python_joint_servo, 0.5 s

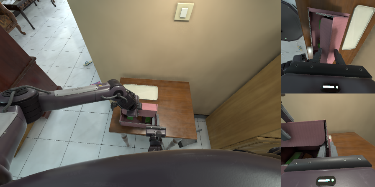R joints -22 -5 -24 70 40 33 12, 413 -137 882, 98 -19 -11, -19 -98 1, 13. L joints 64 21 -99 89 -50 -27 43, 447 -31 938, 20 -26 -95, 95 -20 26, 41. Torso joints 924. Base. Camera 122 -8 1622, 54 -7 -84, -12 -99 0
right.servo_j([-0.388, -0.080, -0.421, 1.215, 0.698, 0.577, 0.218])
right.gripper.move(0.013)
left.servo_j([1.114, 0.359, -1.729, 1.545, -0.865, -0.472, 0.751])
left.gripper.move(0.041)
torso.move(0.924)
base.move(0.000, 0.000, 0.000)

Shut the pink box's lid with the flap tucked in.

right.servo_j([-0.605, 0.033, -0.426, 1.428, 0.714, 0.593, 0.253])
right.gripper.move(0.053)
left.servo_j([1.071, 0.415, -1.821, 1.630, -0.624, -0.624, 0.639])
left.gripper.move(0.040)
